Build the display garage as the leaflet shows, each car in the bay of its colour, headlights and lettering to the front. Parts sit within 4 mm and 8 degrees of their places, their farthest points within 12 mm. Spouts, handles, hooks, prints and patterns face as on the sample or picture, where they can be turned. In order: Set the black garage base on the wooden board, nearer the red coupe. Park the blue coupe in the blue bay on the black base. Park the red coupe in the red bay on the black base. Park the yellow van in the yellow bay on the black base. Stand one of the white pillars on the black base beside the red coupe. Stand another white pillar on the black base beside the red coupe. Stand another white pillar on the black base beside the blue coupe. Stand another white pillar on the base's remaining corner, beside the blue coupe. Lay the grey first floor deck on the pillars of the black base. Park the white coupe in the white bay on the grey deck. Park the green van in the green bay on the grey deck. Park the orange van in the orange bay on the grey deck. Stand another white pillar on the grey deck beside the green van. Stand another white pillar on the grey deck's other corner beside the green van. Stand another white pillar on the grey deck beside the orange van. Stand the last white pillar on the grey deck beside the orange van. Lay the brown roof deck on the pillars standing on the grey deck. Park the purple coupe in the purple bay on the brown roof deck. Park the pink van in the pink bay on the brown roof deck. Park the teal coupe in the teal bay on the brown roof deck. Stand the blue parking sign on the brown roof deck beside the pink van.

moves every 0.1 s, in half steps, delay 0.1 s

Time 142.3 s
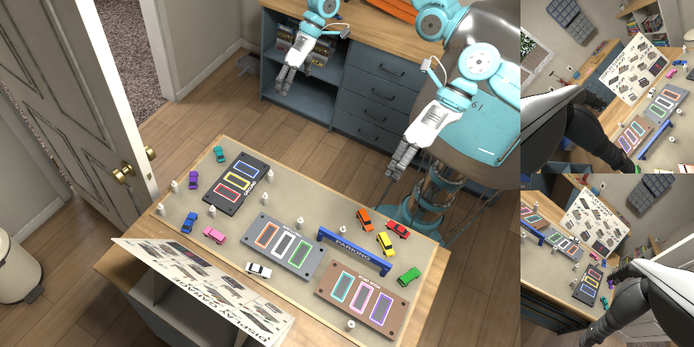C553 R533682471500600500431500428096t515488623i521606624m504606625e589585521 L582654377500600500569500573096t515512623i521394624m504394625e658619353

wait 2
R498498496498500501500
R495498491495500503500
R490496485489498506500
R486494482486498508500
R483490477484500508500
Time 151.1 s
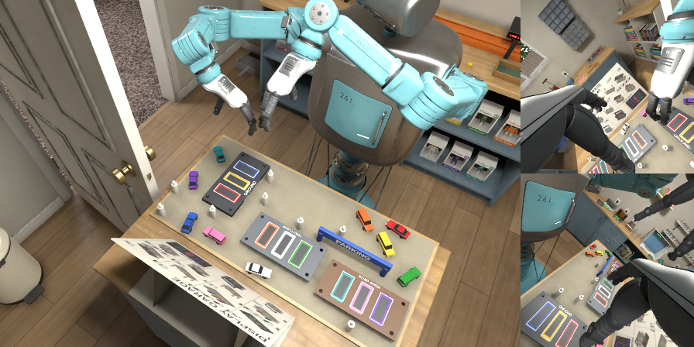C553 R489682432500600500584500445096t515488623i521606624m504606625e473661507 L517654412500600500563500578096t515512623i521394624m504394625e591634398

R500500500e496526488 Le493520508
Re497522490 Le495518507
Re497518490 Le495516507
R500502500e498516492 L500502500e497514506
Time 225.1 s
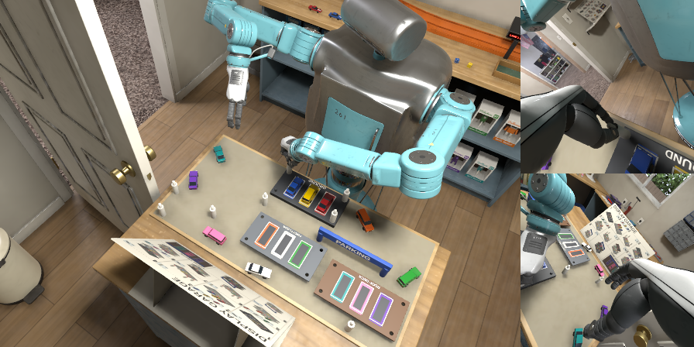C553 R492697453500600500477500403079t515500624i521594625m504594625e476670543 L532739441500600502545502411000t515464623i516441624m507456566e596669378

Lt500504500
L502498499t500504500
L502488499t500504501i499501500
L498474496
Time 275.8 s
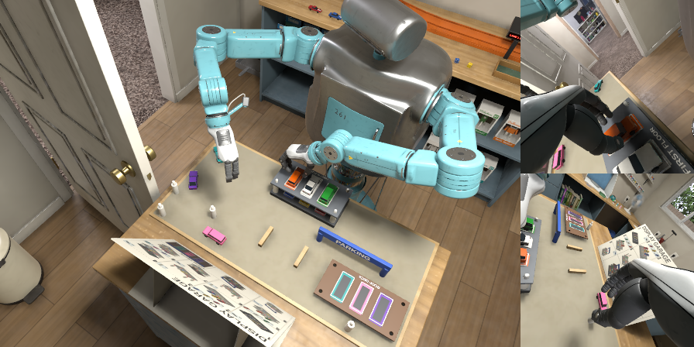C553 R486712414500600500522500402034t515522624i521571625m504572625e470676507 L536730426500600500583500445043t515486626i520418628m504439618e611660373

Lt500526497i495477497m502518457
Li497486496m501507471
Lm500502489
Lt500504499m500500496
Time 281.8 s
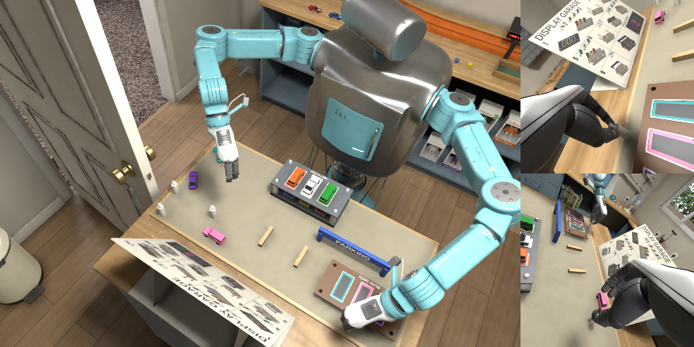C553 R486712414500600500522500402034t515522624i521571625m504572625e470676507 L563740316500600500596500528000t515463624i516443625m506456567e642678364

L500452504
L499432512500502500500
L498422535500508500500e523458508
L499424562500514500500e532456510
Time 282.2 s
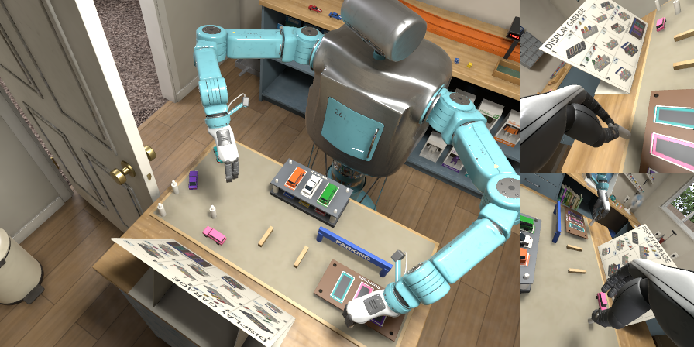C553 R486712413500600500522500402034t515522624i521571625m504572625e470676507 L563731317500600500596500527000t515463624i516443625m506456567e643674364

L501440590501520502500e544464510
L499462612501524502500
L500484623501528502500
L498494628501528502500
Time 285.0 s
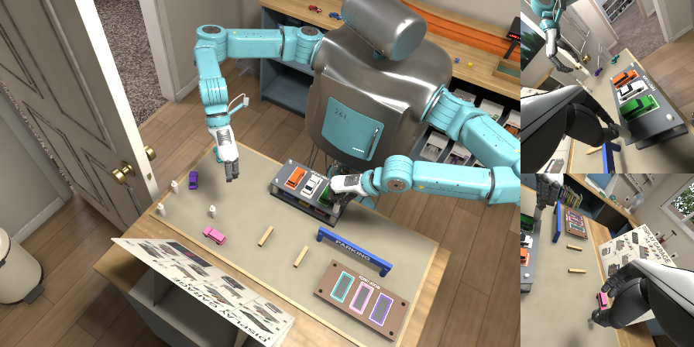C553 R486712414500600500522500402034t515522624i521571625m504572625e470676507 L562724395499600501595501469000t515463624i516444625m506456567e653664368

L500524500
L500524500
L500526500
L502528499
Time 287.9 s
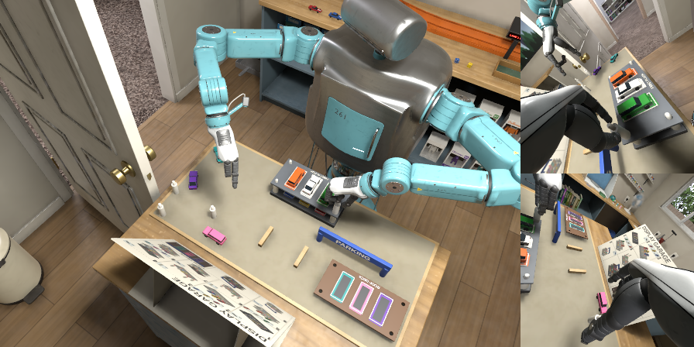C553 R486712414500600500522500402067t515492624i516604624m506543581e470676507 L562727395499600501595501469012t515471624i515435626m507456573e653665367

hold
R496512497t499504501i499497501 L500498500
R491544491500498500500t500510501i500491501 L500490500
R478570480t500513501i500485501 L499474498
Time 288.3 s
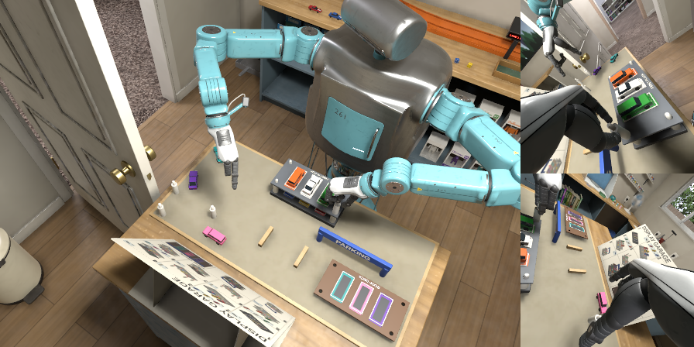C553 R486712413500600500522500402071t515489623i515605624m506544574e470676507 L562726395499600501595501469011t515471624i515435626m507457574e653665367

R460576467500496500500t500512500i500486500 L499456494500498500500e508478507
R448570458500494500500i500488500 L501444481500492500500
R447560456498492501500i500487500 L502446458500482500500
R457548462498494501500t500502498i500487500 L503458437500474500500
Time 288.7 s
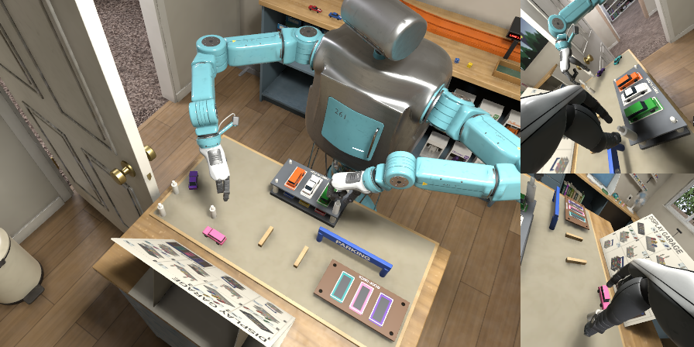C553 R478727407501600501525500403046t515504626i515587625m506544574e471683501 L562718393499600501596501471011t515471624i515435626m507457574e654661369

R472532474t500507499i500488500 L501474422499468498500
R486518487501498502500t500512500i500488500 L502488424499468498500
R494508497t500512500i500490500 L502496444497474499500
Rt500511500i500496500 L501500468497484499500
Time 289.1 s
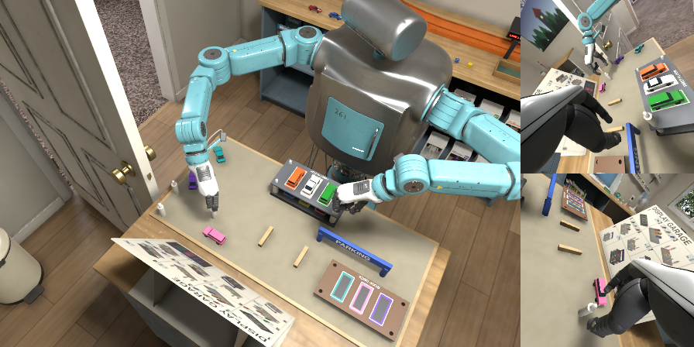C553 R471735401500600501528500404029t515513624i515570625m506543574e473687494 L563712377500600501600500494011t515471624i515435626m507457574e658661370

Rt500510500i500496500 L501502486
R500500500t500510500
Rt500499500i500498500
Rt501503499i501493498m500500498
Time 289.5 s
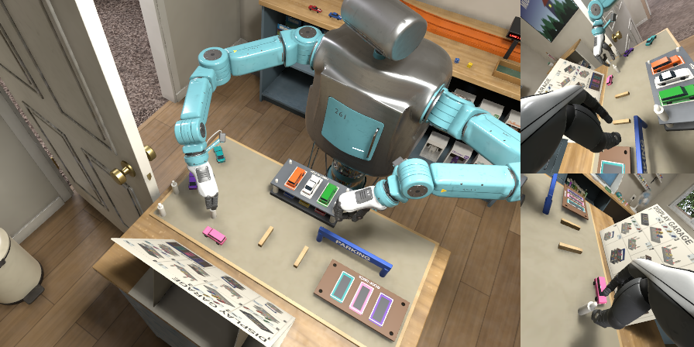C553 R471735401500600501528501404015t515525624i515565625m506543574e473687494 L563712374500600499600500499011t515471624i515435626m507457574e659661370

Rt500503500i499500500m500500501
Ri499501500m500500501
Rt500503501
Rt500501500i500498500
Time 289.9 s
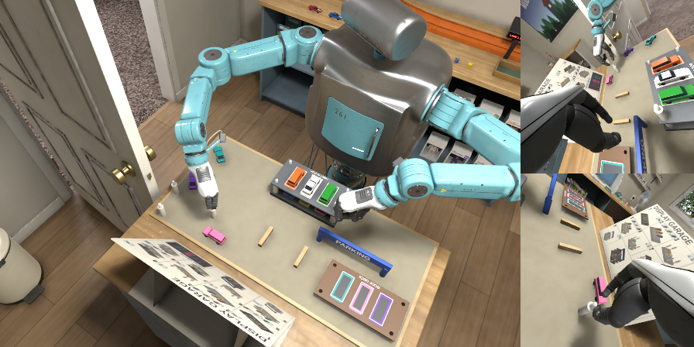C553 R471735401500600501528501404012t515526624i515564625m506543574e473687494 L563712374500600499600500499011t515471624i515435626m507457574e659661370

R499514498t500502500i500500501
R499534498497500499500t500501500i500501500
R499540498i500501500
R500532500
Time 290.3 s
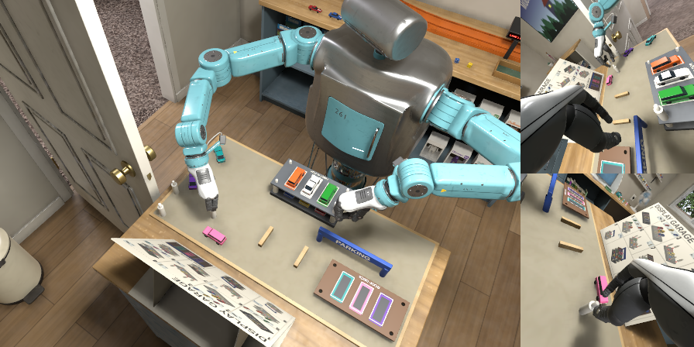C553 R471739401500600500528500404010t515528624i515565625m506543574e473690494 L563712374500600499600500499011t515471624i515435626m507457574e659661370

R500518500
R500508500
hold
hold
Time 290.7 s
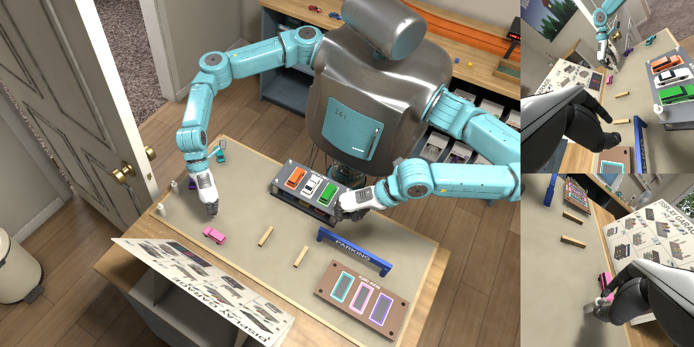C553 R471743401500600499528499404011t515528624i515565625m506543574e473691494 L563712374500600499600500499011t515471624i515435626m507457574e659661370

Rt500504500i500496500
Rt500505500i500495500
Rt500505500
Rt500505500i501495500
Rt500505500i501495500
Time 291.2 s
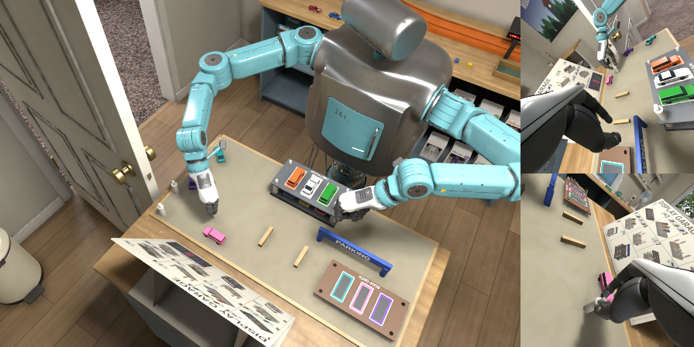C553 R471743401500600499528499404004t515533624i515561625m506543574e473691494 L563712374500600499600500499011t515471624i515435626m507457574e659661370

Rt500502499i500498499
Rt500505498i501494498m500500498
Rm500500497
Ri501496499m500500497
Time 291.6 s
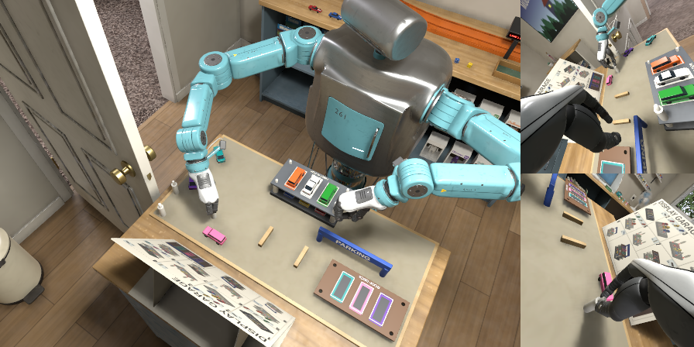C553 R471743401500600499528499404000t516536624i516557625m506544574e473691494 L563712374500600499600500499011t515471624i515435626m507457574e659661370

R500496500m500500497
R500492500m500500497
R500486500m500500497
R500486500
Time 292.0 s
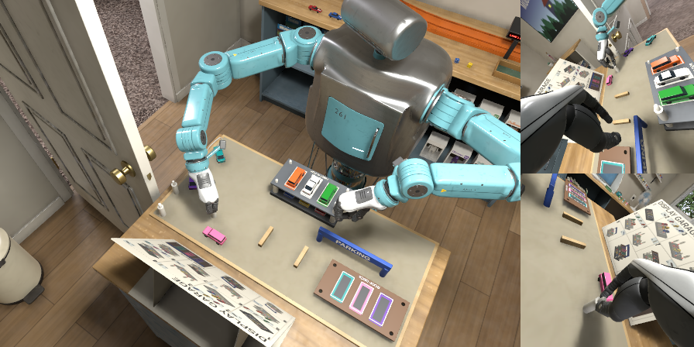C553 R471741401500600499528499404000t515536624i517557625m506544570e473691494 L563712374500600499600500499011t515471624i515435626m507457574e659661370

R500490500m500500497
hold
R500500500
hold
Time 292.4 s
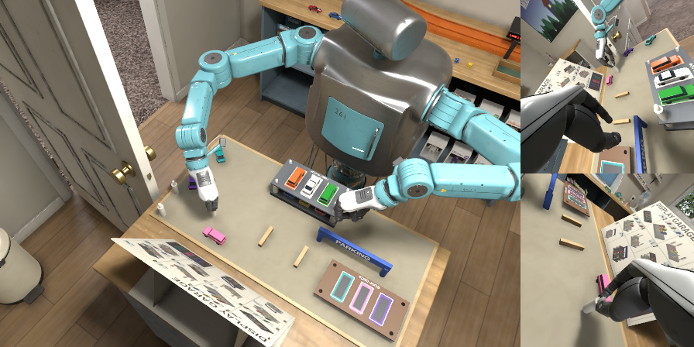C553 R471740401500600499528499404000t515536624i517557625m506544566e473690494 L563712374500600499600500499011t515471624i515435626m507457574e659661370

hold
R507496501500498500500
R517486502500496500500e496486502
R539470504500490500500 Le499492503
R561454508500484500500 L500498500
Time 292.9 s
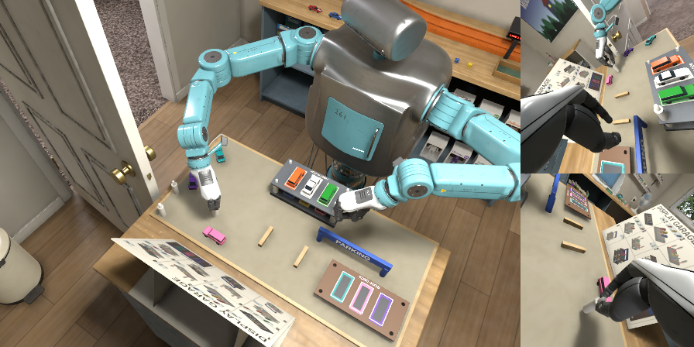C553 R474738401500600499530499405000t515536624i517557625m506544566e473689494 L563712374500600499600500499011t515471624i515435626m507457574e658661370

R581440511500478500500
R595428513500474500500
R603426511499472498500
R606430511499470498500
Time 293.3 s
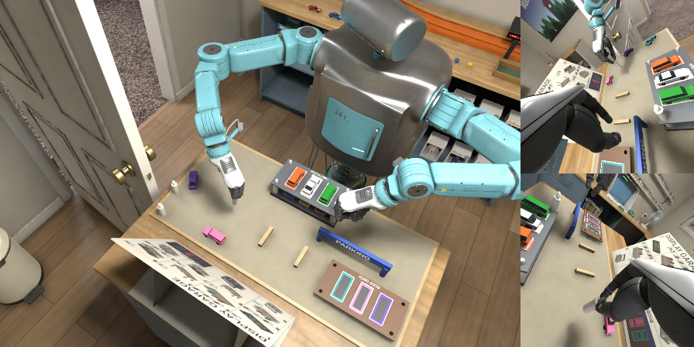C553 R491725403500600499546499411000t515536624i517557625m506544566e472684495 L563712374500600499600500499011t515471624i515435626m507457574e658660370

R605446514499470498500e507472478
R605462514499472498500
R604478512501472497500
R606490511501472497500
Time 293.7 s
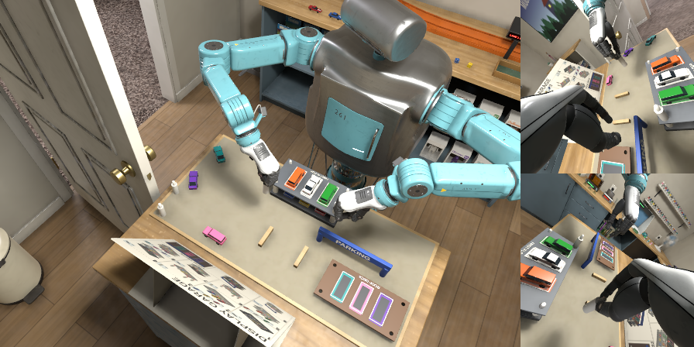C553 R514714406501600498563498422000t515536624i517557625m506544566e473679491 L563712374500600499600500499011t515471624i515435626m507457574e658660370

R606498511500472500500
R604500512499472498500
R604500512499470498500t501504499e522494456
R604500512499470498500
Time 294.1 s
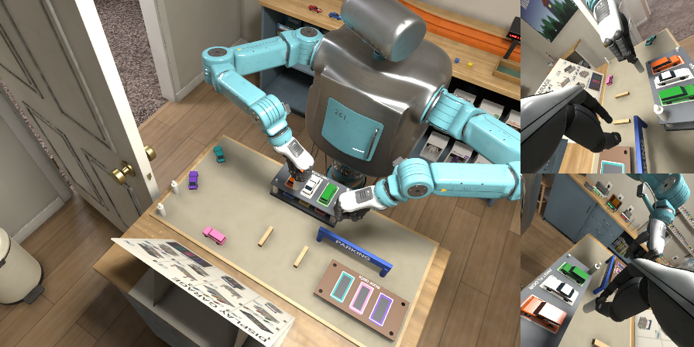C553 R539714409502600498579497439000t515536624i517557625m506544566e478678481 L563712374500600499600500499011t515471624i515435626m507457574e658660370

R604500512499472498500
R607500513499472498500
R601502511499472498500
R596504510499474498500 L500500500
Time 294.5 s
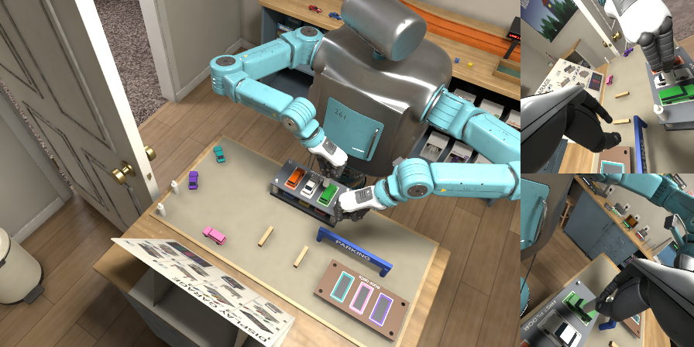C553 R558714411502600498589497455000t516536624i517557625m506544566e483677472 L563712374500600499600500499011t515471624i515435626m507457574e658660370

R580512509501480497500
R558522507500484500500e529504469
R534526504500490500500
R517522502
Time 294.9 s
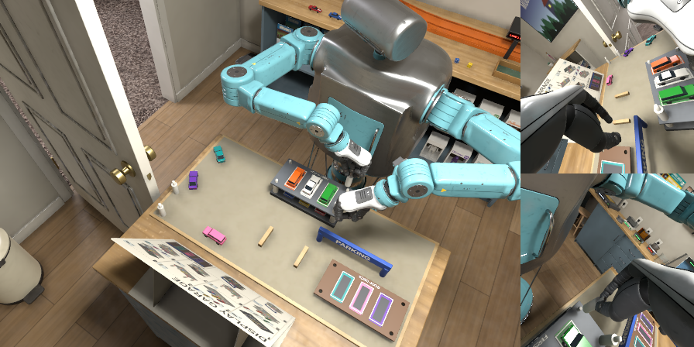C553 R573717413503600499595497468000t516536624i517557625m506544566e491678462 L563712374500600499600500499011t515471624i515435626m507457574e658660370

R505514502
hold
hold
hold
R497510499500498500500
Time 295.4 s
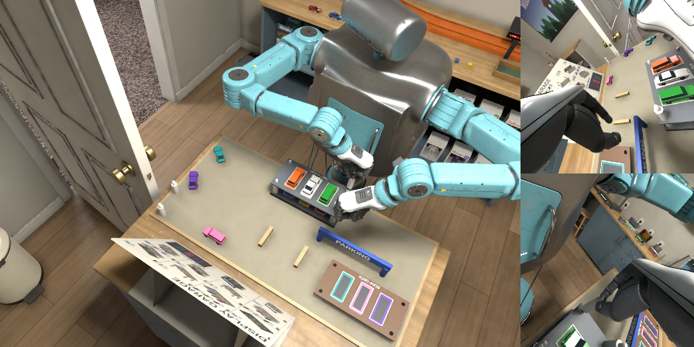C553 R575719413503600499595496469000t516536624i517557625m506544566e492680461 L563712374500600499600500499011t515471624i515435626m507457574e658660370

R497520499
R497518499
R498512501
R500508500
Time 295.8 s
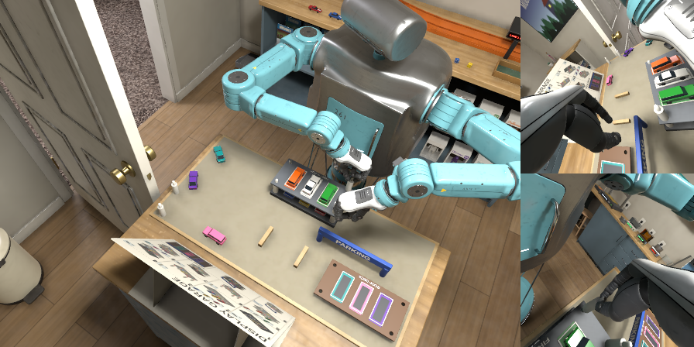C553 R574722413503600499595496470000t516536624i517557625m506544566e492681461 L563712374500600499600500499011t515471624i515435626m507457574e658660370

R500510500
R500512500
R500516500
R500520500
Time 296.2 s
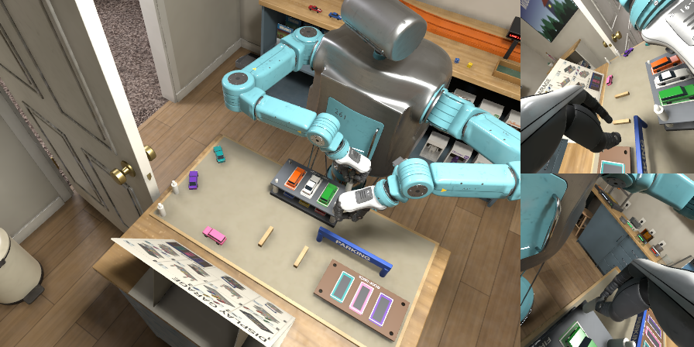C553 R574724413504600499595496469000t516536624i517556625m506544566e492683461 L563712374500600499600500499011t515471624i515435626m507457574e658660370

R502522499
R502522499
R500522500
R498524501
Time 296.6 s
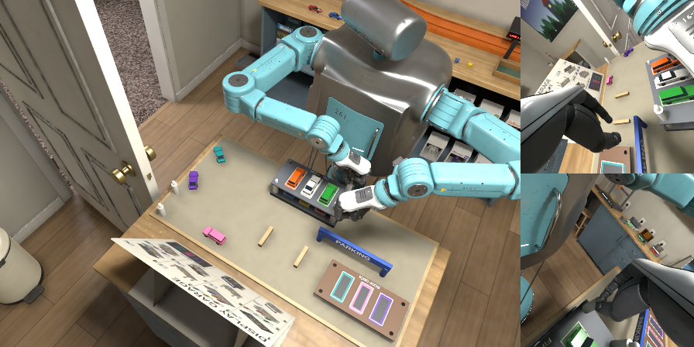C553 R575726413504600498595496469000t516536624i517556625m506544566e492684461 L563712374500600499600500499011t515471624i515435626m507457574e658660370

hold
R497514499
R497504499
R497502499
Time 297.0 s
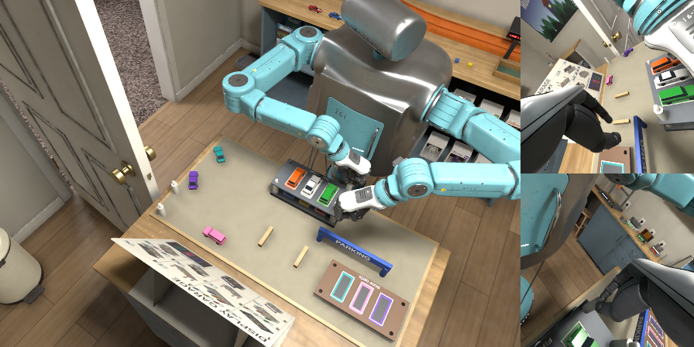C553 R575726413504600498595496470000t516536624i517556625m506544566e492684461 L563712374500600499600500499011t515471624i515435626m507457574e658660370

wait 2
Rt500502500i500498500
R500502500t500499500i500499500
Ri500501500
Rt500498500i500502500
Rt500498500i500503500
Rt500497500i500504500
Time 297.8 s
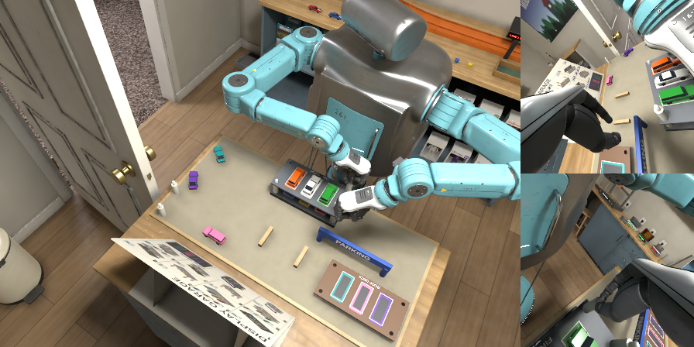C553 R575726413503600499595496470001t516535624i517557625m506544566e492684461 L563712374500600499600500499011t515471624i515435626m507457574e658660370

Rt500495500i499505500
Rt500495500i499505500
Rt500497500i499503500m500500501
R500494500m500500502
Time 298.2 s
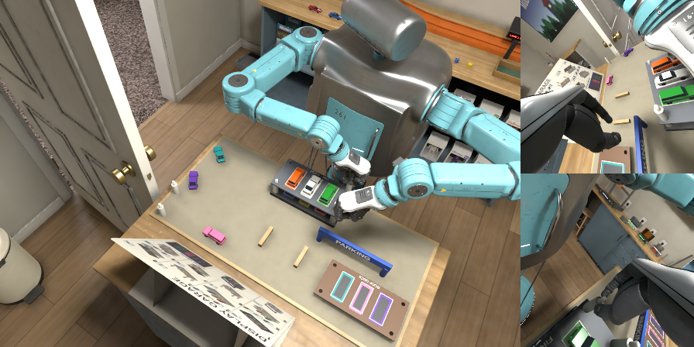C553 R574726413503600499595497470007t516530624i516562625m506544566e492684461 L563712374500600499600500499011t515471624i515435626m507457574e658660370

R500486500i500501500
R496472500500502500500m500500502
R487456500500504500500m500500502e491470509
R467448502500510500500i499501500m500500502
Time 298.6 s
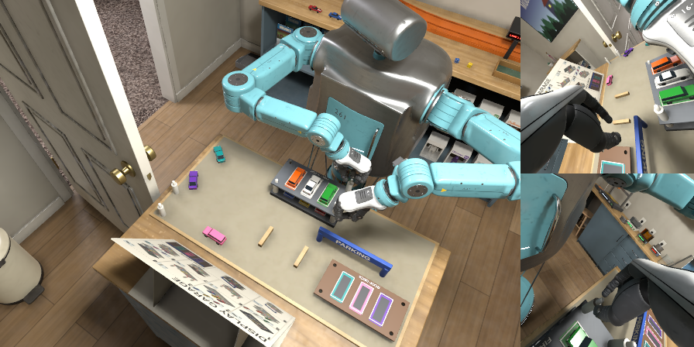C553 R574723413503600499595496469009t516529624i516564625m506544568e492683461 L563712374500600499600500499011t515471624i515435626m507457574e658660370

R441452504500518500500m500500502
R417468506500526500500m500500502
R397484507500532500500m500500502
R387496509501536502500m500500502e445494584
